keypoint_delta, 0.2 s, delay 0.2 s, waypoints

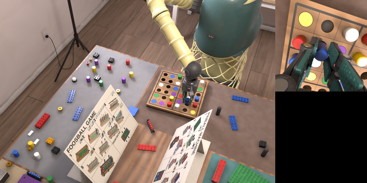R 275 1298 1068, 1 100 0, -94 1 35, 22. Base. Camera 1373, 0 76 65, 100 1 0

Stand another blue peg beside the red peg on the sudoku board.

R500516500494500502504500498
